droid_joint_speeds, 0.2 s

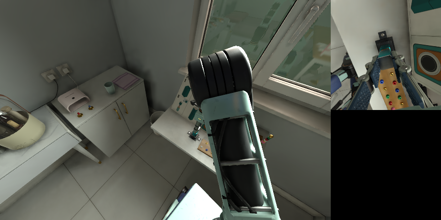R joints -66 49 -31 103 38 39 94, 394 337 122, 0 1 -100, 99 16 0, 26. Torso joints 387. Base. Camera -28 190 798, 43 45 -78, 72 -69 0

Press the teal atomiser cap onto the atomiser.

[0.01, 0.02, 0.02, 0.00, 0.02, -0.02, -0.01, 1.00, 0.000, 0.000, 0.000, 0.00]
